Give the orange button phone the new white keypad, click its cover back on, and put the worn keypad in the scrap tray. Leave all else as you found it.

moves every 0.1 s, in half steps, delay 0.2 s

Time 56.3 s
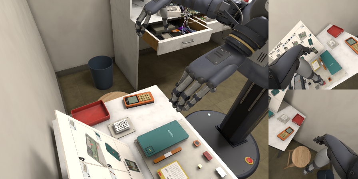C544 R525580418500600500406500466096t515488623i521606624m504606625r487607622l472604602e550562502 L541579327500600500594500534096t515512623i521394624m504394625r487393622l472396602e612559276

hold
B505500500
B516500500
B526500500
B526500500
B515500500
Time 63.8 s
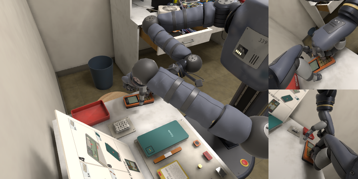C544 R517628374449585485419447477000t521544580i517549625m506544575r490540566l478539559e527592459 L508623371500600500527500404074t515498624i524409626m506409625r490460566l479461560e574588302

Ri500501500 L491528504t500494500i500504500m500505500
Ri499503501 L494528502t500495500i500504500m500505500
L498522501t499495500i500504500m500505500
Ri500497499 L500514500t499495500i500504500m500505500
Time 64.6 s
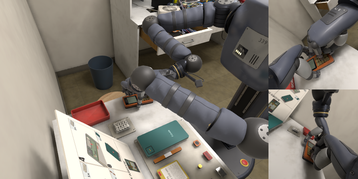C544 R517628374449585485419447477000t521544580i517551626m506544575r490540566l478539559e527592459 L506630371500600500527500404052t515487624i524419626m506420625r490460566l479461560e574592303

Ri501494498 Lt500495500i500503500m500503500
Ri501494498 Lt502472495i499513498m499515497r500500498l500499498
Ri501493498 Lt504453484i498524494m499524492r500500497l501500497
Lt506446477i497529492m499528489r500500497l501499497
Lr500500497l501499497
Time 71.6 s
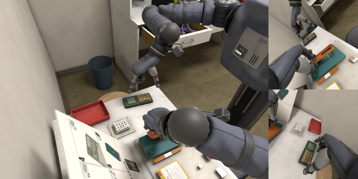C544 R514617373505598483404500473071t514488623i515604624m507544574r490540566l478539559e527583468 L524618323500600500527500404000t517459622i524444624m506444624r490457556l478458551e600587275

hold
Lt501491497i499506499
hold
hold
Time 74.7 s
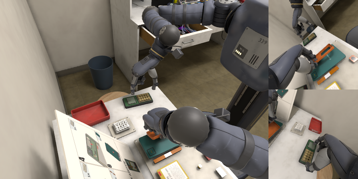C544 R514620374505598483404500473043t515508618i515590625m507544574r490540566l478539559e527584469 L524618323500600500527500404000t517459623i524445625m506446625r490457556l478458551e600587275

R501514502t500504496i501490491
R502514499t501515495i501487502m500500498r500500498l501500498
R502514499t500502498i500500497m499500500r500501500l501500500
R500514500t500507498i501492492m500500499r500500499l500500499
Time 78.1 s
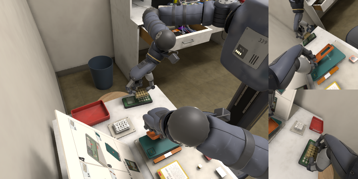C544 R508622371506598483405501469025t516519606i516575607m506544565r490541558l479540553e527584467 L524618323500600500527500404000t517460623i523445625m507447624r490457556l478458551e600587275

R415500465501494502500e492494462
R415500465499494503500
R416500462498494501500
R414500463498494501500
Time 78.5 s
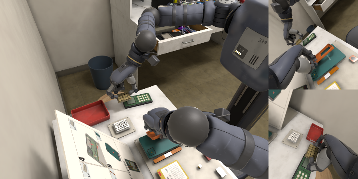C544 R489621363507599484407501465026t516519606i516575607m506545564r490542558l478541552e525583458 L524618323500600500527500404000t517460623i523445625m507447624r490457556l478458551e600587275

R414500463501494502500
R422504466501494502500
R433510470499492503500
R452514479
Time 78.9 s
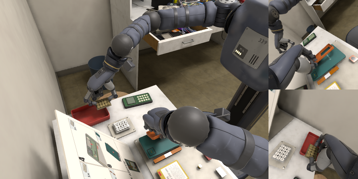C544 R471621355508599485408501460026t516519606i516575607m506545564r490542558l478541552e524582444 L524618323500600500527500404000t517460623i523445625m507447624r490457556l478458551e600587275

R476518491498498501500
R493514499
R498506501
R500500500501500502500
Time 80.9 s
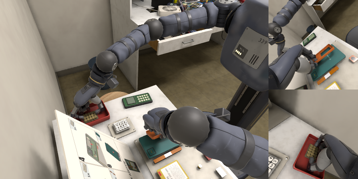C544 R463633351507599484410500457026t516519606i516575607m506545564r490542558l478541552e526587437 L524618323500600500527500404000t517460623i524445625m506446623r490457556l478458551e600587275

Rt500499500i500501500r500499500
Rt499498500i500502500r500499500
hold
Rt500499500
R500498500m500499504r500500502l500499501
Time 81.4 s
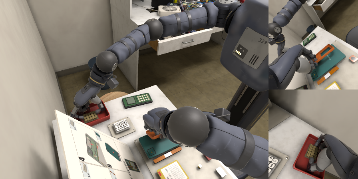C544 R463634351508599485410500457029t515517606i516577607m506545564r490541558l478541552e526587437 L524618323500600500527500404000t517460623i524445625m506446623r490457556l478458551e600587275

R500490500t501499500m500500506l501497503
R500480500t500499500m500500506r500499506l501498505
R500470500m500500505l500500504
R506464498m500499504r500500504l500500503
R527464491r500500502
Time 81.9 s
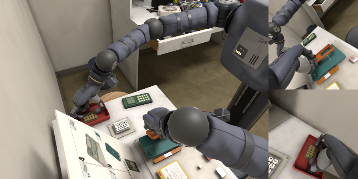C544 R462631351507599485410500456029t516517607i516577607m506544571r490540562l479539556e526585437 L524618323500600500527500404000t517460623i524445625m506446623r490457556l478458551e600587275

R550468481r500500502l500500502
R567480473l501500502e498492510
R576494469e499494507
R580500468 Li499505498m500505498
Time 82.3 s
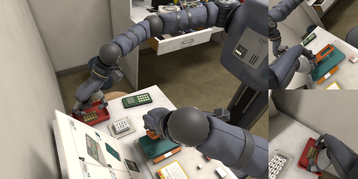C544 R470624348507599484410500457029t516517607i516577607m506543574r490540565l478539558e525583439 L524618323500600500527500404000t517460623i524445625m506446623r490457556l478458551e600587275

R578502469
R567506473
R550510481
R528514490
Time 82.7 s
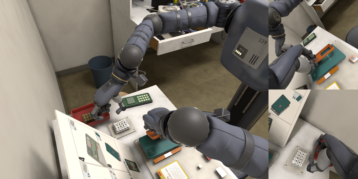C544 R487624342507599484410500457029t516517607i516577607m506543574r490540566l479539559e525584439 L524618323500600500527500404000t517460623i524445625m506446624r490457556l478458551e600587275

R509514496
hold
R500500500
hold
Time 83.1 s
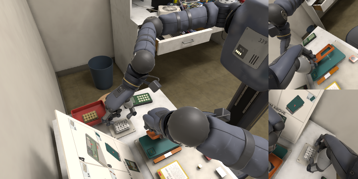C544 R492626339507599485410500457029t516517607i516577607m506543574r490540566l479539559e525585438 L524618323500600500527500404000t517460623i524445625m506446624r490457556l478458551e600587275

hold
R500510500
R500520500 Lt501490496
R501522502
R501516502
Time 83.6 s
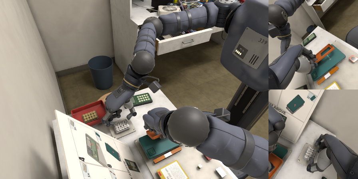C544 R492628339508599485410500456029t516517607i516577607m506543574r490540566l479539559e526586438 L524618323500600500527500404000t517460623i524445625m506446624r490457556l478458551e600587275

R500512500
R500508500
R500504500
hold
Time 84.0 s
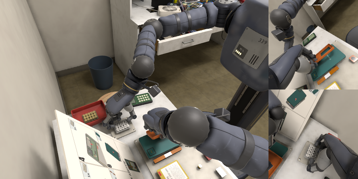C544 R492631340508599485410500457029t516517607i516577607m506543574r490540566l479539559e526588438 L524618323500600500527500404000t517459623i524445625m506446624r490457556l478458551e600587275

hold
Rt500505500i500495501
hold
Rt501504500i501495500
Rt500501500i500498499
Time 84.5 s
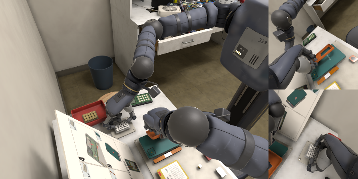C544 R492631340507599485410500456026t516518607i516575608m506543574r490540566l479539559e526588438 L524618323500600500527500404000t517459623i524445625m506446624r490457556l478458551e600587275

Rt500503499i500497498m500500497r500500497l500500498
hold
R500498500t501505499i501496499m500500497r500500497l501500497
R500494500m500500497r500500497
R500488500m500500497l501501498
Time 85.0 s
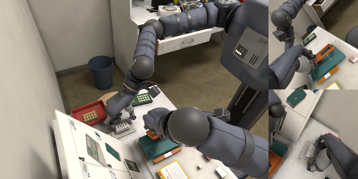C544 R492631340507599485410500456026t516518607i516575607m506543571r490540563l479539558e526588438 L524618323500600500527500404000t517459623i524445625m506446624r490457556l478458551e600587275

R500482500t500504499m500500497r500500497l500500498
R501478502e496482502
R504474505500502500500m500500497r500501498l500501498
R513474520499504498500
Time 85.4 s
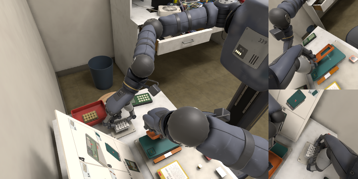C544 R492628340508599484410500456025t517519607i517575608m506543567r490540560l479539555e525586438 L524618323500600500527500404000t517459623i524445625m506446624r490457556l478458551e600587275

R527478543499506498500
R538488562499508498500m500501499r500501498l500501499
R544496572499508498500
R545500574500506500500
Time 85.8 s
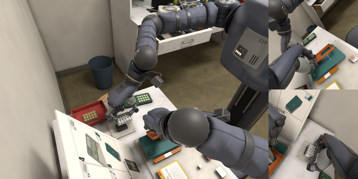C544 R496623346507598484408500460025t517519607i517575608m506543565r490541559l479540553e525584447 L524618323500600500527500404000t517459623i524445625m506446624r490457556l478458551e600587275

R547500573500506500500e506500576
R548502575499506498500e510500574
R548506575499508498500e513500571
R539516561499508498500e514508557
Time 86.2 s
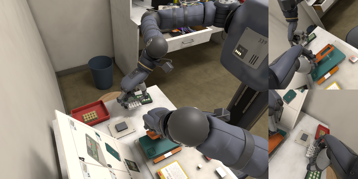C544 R506623362506598482406500465026t517519607i517575608m506544564r490542557l478541552e526585463 L524618323500600500527500404000t517459623i524445625m506446624r490457556l478458551e600587275

R526528539499506498500
R512530519501506497500
R503522507
R501510502500502500500
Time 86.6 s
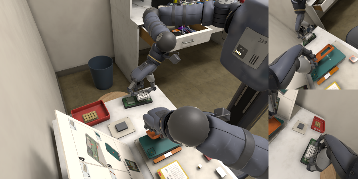C544 R514627374506598481405500470026t517519607i517575608m506544564r490542557l478541552e528588472 L524618323500600500527500404000t517459623i524445625m506446624r490457556l478458551e600587275

hold
R500500500
hold
hold
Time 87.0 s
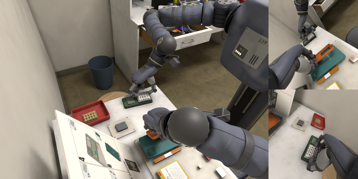C544 R514629374506598481404500472026t517519607i517575608m506544564r490542557l478541552e529589472 L524618323500600500527500404000t517459623i524445625m506446624r490457556l478458551e600587275

R500504500497502499500
R498508501
R498508501497502499500
R500506500
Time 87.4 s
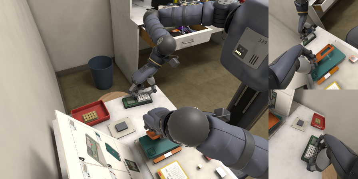C544 R513630374507598480404501472026t517519607i517575608m506544564r490542557l478541552e529589472 L524618323500600500527500404000t517459623i524445625m506446624r490457556l478458551e600587275

R500506500
R500506500
R500504500
hold
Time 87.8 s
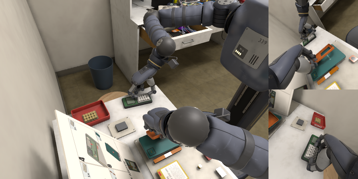C544 R513631374507598479404501473026t517519607i517575608m506544564r490542557l478541552e529590472 L524618323500600500527500404000t517459623i524445625m506446624r490457556l478458551e600587275

hold
Rt500502499i500498499
Rt500501500i500500501 Lm499504498
Rt499498500i500502500
Rt500497500i500503500
hold
Rm500500502r500500501l500500501
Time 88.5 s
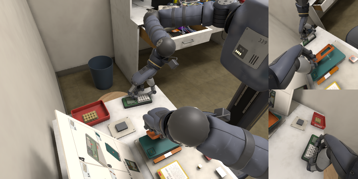C544 R513632374507598479404501473028t516517607i517576608m506544564r490542557l478541552e529590472 L524618323500600500527500404000t517459623i524445625m506446624r490457556l478458551e600587275

R500496500i499500500m500499505r500498503l500500503
R500488500t499500500m500500506r500499506
R501476502503500501500m500500506l501498505
R501466502508500503500m500500505r500500504l501498503
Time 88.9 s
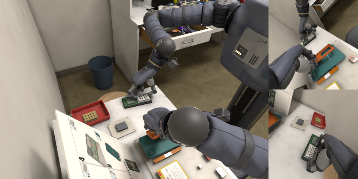C544 R513631374507598479404501473030t516516607i516578607m506544569r490540561l478541555e529590472 L524618323500600500527500404000t517459623i524445625m506446624r490457556l478458551e600587275

R497458514511500504500l500499503
R491454539512500503500r500500502
R487458560512500503500e508460538
R484466570512500503500
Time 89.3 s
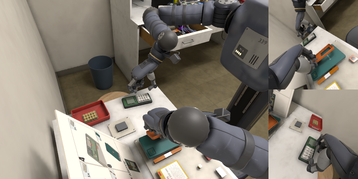C544 R512622378504599486404500473030t516516607i516577607m506544574r490540565l478539559e528584473 L524618322500600500527500404000t517459623i524445625m506446624r490457556l478458551e600587275

R482472571512500503500
R484476564512500503500
R487480551512500503500
R492486538510500502500
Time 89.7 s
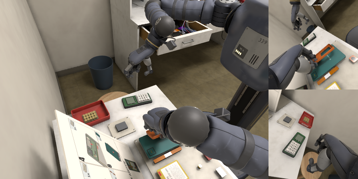C544 R508616394501600495404500473030t516516607i516577607m506544574r490540566l478540559e532578484 L524618323500600500527500404000t517459623i524445625m506446624r490457556l478458551e600587275

R496492521
R497496508502500499500
R498500501502500499500
hold
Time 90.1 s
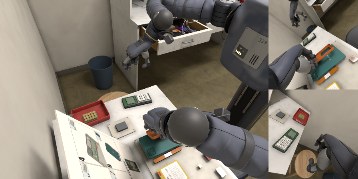C544 R507614399500600499404500473030t516516607i516577607m506544574r490540566l478540559e533577487 L524618323500600500527500404000t517459623i524445625m506446624r490457556l478458551e600587275

hold
Rt500500501i500501502m500500501
Rt501496508i500507510m499501512
Rt502487515i502517516m498513534
Rt500478515i506523514m499544547
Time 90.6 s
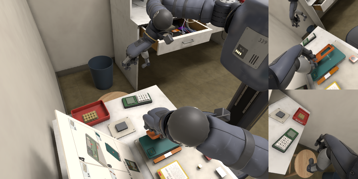C544 R507614399500600500404500473032t516515609i516580612m506543577r490540566l478540559e533577487 L524618323500600500527500404000t517459623i524445625m506446624r490457556l478458551e600587275

Rt499477507i505517506m501557536
Rt500485501i506506501m502547515
Rt499493499i503502499m501525501
hold
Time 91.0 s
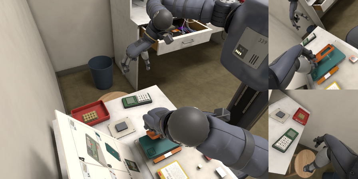C544 R507614399501600500404500473095t516490623i522603625m506597626r490540566l478540559e533577487 L524618323500600500527500404000t517459623i524445625m506446624r490457556l478458551e600587275

Rm500503500
R500498500495500498500t499508501i501494500m500490500 L500498500506494499500
R498498501486502493500t499512501i501491499m500487500 L499496498516482497500
R495496498479502487500t500514501i500491499m500488500 L501494497523474497500
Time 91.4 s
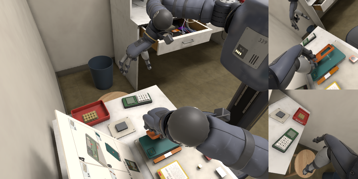C544 R507614399501600499404501473096t515490623i523601626m506604625r490540566l478540559e533577487 L524617323500600502529502404000t517459623i524445625m506446624r490457556l478458551e600587274

R493494494477502486500t500504501i500502500m500499500 L502490499523470497500
R491492489477502488500t500510501i500498501m500496500r500500499l501500499 L501484502524470496500
R487488486477502488500t500503500i500497500m500499500r500500501l501500501 L499480503524470496500
R487488484477502488500t500508500i500493500m500496500r500500499l501500500 L498480505524470496500
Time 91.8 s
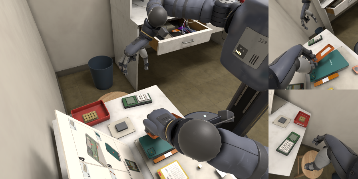C544 R506613397510598482404506474078t515502625i524595626m506594625r490540565l479540559e536579492 L524615323501598519549516414000t517459623i524445625m506446624r490457556l478458551e606590272

R487488486477502488500t500510500i500493500m500495500r500500497l500500497 L499480507524470496500
R489488485477502486500t500497500i500501500m501500500r500500501l500499500e507502510 L500480511524470496500
R488490483477502486500t500494499i500502499m501500500 L500482511523470497500
R486488482476500489500m500501500r500500502l500500502 L498484512523470497500e530504489
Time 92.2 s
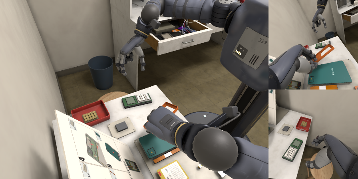C544 R504610393520592466404511474062t515511625i524587626m506589625r491540564l479539557e537580493 L523610326497593537568529432000t517459623i524445625m506446624r490457556l478458551e613592269

R488490483477500488500i500501500 L498488516524472496500e530502489
R488490483477502488500 L497490519524472496500
R488490483477502488500 L497492519524470496500i498506498
R487488484477502486500 L497492519524470496500
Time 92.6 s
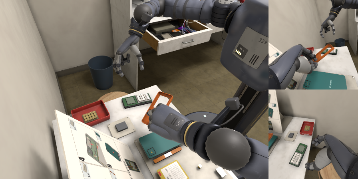C544 R501607389528582450405515473072t515504624i524590625m506590625r491540566l479539559e538582494 L523607330490585551581537455000t517459623i524445625m506446624r490457556l478458551e619593267

R488490483477502486500 L497494519523470497500
R488490481477502488500 L495496519523470497500
R489492481477502488500 L496498521524470496500
R489490481477502488500 L498500520524470496500
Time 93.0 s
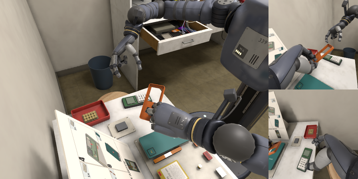C544 R499604384535569437407520471072t515504624i524590626m506590625r491540566l479539559e538585494 L521605334479575562590540482000t517459623i523444625m505446624r490457556l478458551e624593265

R492492482477502488500 L499500522524470496500
R494492481477502488500 L497498523524470496500
R495494478477502486500 L496498526524470496500
R497496477477502486500 L495498524524470496500
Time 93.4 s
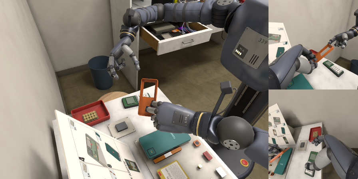C544 R497602379540554426408524468072t515504624i524590626m506590625r491540566l479539559e538589492 L520605339466564569592538509000t517459623i523444625m505446624r490457556l478458551e626595266

R500496476477502488500 L496500521524470496500
R503496477477502488500 L496500521525470498500
R505498476477502488500 L497498523525468498500
R506500478477502488500e501518493 L495498524523468497500
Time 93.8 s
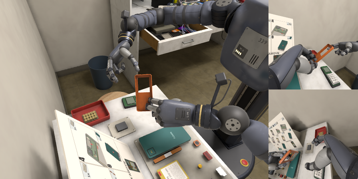C544 R497600374543536417410527465072t515504624i524590626m506590625r491540566l479539559e539594490 L519604345452552571588532536000t517459623i523444625m505446624r490457556l478458551e625612273

R508502477477502486500e503522492 L495498524523470497500
R509502476477502486500 L495500524524470496500t499491497m501503499
R512502477477502488500 L498500525524470496500
R512502477477502488500 L498498525523470497500
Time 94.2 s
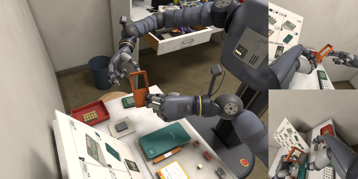C544 R499599368545516412413530461072t515504624i524590626m506590625r491540566l479539559e539600488 L517604349437541566577520561000t517459623i523444625m506446624r490457556l478458551e621628286

R512502477477502486500 L496498526523470497500
R510502478482502488500 L495500524524470496500e473540579
R508500483489500494500 L498500520524470496500
R508500488 L500500515523470497500
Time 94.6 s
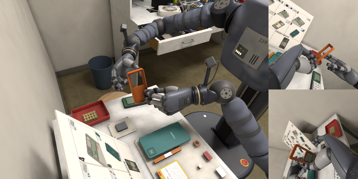C544 R501599363544498410415531457072t515504624i524590626m506590625r491540566l479539559e541607485 L516603354424531557561505579000t516459623i523445625m507446624r490457556l478458551e615639304

R504500494 L500500511523470497500e479520568
L501500506518478497500e482506538
L501500502508490499500
hold
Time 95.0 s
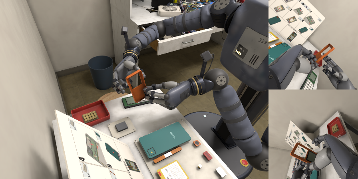C544 R502599362544495411415531456072t515504624i524590626m506590625r491540566l479539559e541608484 L516603356414525544543490590000t516459623i523445625m507446624r490457556l478458551e611643317

Lt501490496m499504498
hold
R502498495496498502500
R507496486493492505500
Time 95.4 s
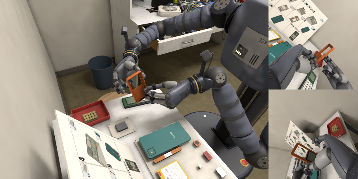C544 R502599362544496411415531456072t515504624i524590626m506590625r491540566l479539559e541608484 L516603356414525544542489590000t516459623i523445625m506446624r490457556l478458551e611644318

R512498477493490505500
R514498477495492504500
R511498480
R509498485
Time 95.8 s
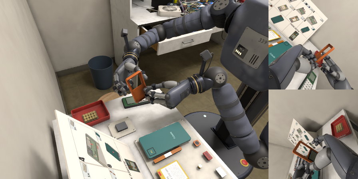C544 R504598358550493414417526450072t515504624i524590626m506590625r491540566l479539559e541613479 L516603356414525544542489590000t516459623i523445625m506446624r490457556l478458551e611643318

R507498491
R504498494
R502500495
R501500497
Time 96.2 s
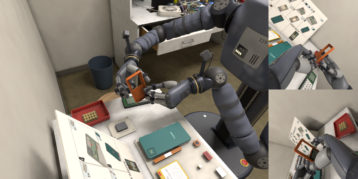C544 R506598355550493414417526450072t515504624i524590626m506590625r491540566l479539559e540612478 L516603356414525544542490590000t516459623i523445625m506446624r490457556l478458551e611643318

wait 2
Rt500506500i500496500m500495500
hold
Rt500506500i500496500m500495500
Rt500505500i500496500m500495500
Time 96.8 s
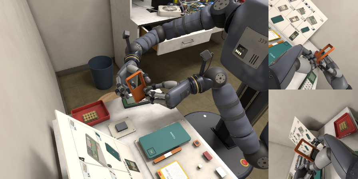C544 R506598355550493414417526450067t515506624i524588626m506588625r491540566l479539559e540612478 L516603356414525544542490590000t516459623i523445625m506446624r490457556l478458551e611643318

Rt500505500i500496500m500495500
Rt500504500i500496500m500495500
Rt500504500i500495500m500495500
Rt500504500i500495500m500498500
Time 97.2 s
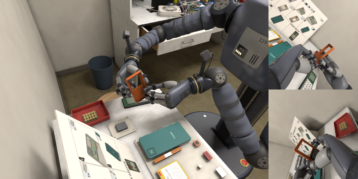C544 R506598355550493414417526450055t515513624i524583626m506581625r491540566l479539559e540612478 L516603356414525544542490590000t516459623i523445625m506446624r490457556l478458551e611643318

Rt500499500i500495500m500501500
Rt500503500i500499500m500498500
Rt500509499i500497499m500495499r499500498l500500498
Rt501515498i499495499m500492498r500500497 Li500505498m500505497
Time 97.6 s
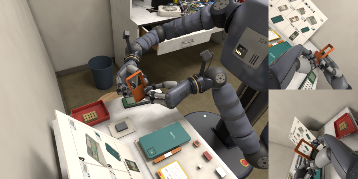C544 R506598355550493414417526450052t515513624i524579626m506581626r491540566l479539559e540612478 L516603356414525544542490590000t516459623i523445625m506446624r490457556l478458551e611644318

Rt501515498i499494499r500500497l501500497
Rt501515498i499492499m500492498r500500497
Rr500500497l501501498
Rr500500497l500500498
